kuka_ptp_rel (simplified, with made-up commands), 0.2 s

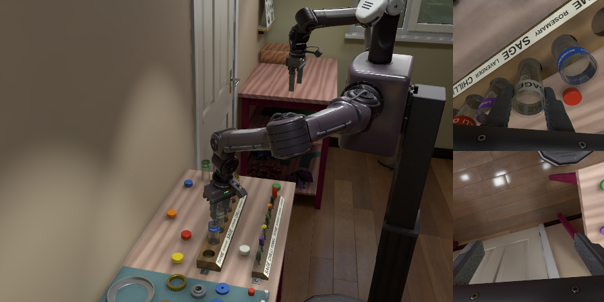R joints 162 56 -146 118 -85 33 135, 398 -320 366, 0 0 -100, 0 100 0, 110. L joints 102 70 -124 107 -57 -4 95, 450 335 105, 14 -8 -99, 49 87 0, 35. Torso joints 868. Base. Camera -45 1392 912, 36 -82 -44, -91 -41 1

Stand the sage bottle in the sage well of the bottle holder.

R: PTP_REL {A1 0.06, A2 0.06, A3 -0.02, A4 0.05, A5 -0.03, A6 -0.02, A7 -0.01}
L: PTP_REL {A1 -1.40, A2 -0.53, A3 -0.28, A4 -0.72, A5 1.53, A6 -0.46, A7 -0.32}
L: GRIP(1.2)
